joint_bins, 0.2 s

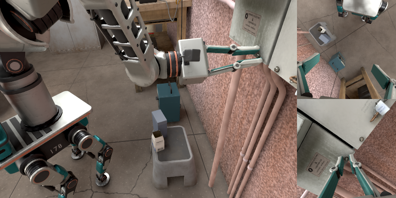R joints 43 125 -84 130 -10 -90 44, 392 -788 929, 70 -71 0, -52 -52 -68, 19. L joints 141 3 -96 90 -91 105 -129, 492 -56 985, 0 0 -100, 0 100 0, 144. Torso joints 150. Camera -75 -892 1129, 56 58 -59, 67 -74 -9

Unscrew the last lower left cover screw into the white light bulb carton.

154 128 114 128 121 141 195 33 128 128 128 128 128 128 128 255 128
